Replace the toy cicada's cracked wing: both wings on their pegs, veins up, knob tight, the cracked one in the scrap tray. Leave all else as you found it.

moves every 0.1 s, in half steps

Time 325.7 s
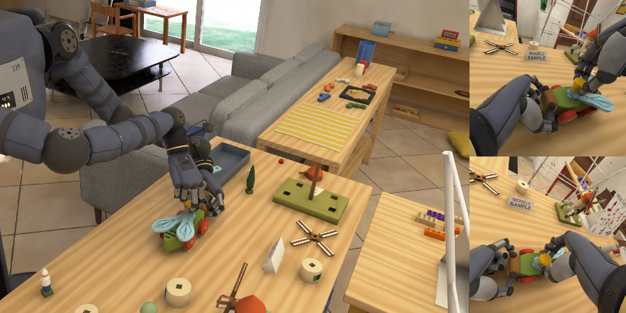C529 R490668489500600500553500415023t515528624i524566625m505565625r490543556l478542551e427612446 L495685501464560429411500545027t516481607i516424608m506455563r490457556l478458551e422659586

Rt502511497i499494498m500496498
R499500502500498500500t500499500i500501500m500501500
R500500500500490500500t500498500i500501500m500502500
R500500500500476500500t500497500i500502500m500502500e499490474
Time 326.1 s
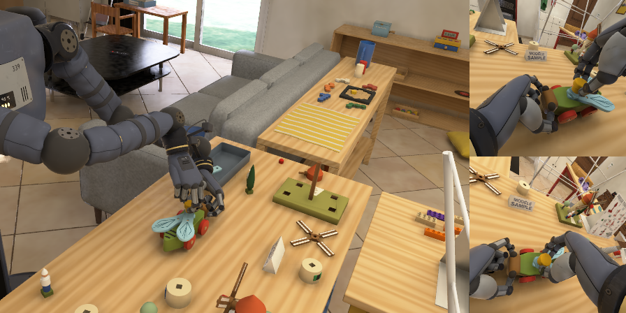C529 R489668489500600500554500416026t515526624i524568625m505566625r490543556l478542551e427612446 L495685501464560429411500545027t516481607i516424608m506455563r490457556l478458551e422659586

R500500500500442500500t500497500i500503500m500503500
R500500500502410501500t500495500i500505500m500505500r500498502l500499502e485502411
R500498497503394500500t500496500m501504500r500499504l500499503
R500498497501392498500t500498500i499501500r500497505l501498506
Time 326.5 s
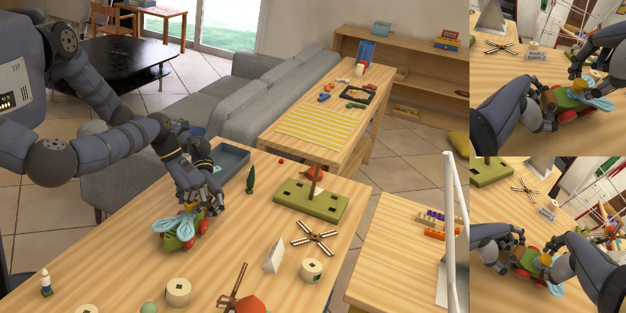C529 R489668489499600500593501462036t515521624i524573625m505571625r490541558l478541553e424611429 L495685501464560429411500545027t516481607i516424608m506455563r490457556l478458551e422659586

R500498500501390498500i499500500r500499506l500499504
R500498500503392500500r500500504l500500503
R500498500503404500500r500500504l500500502e484480452
R501498498503418500500r500500502
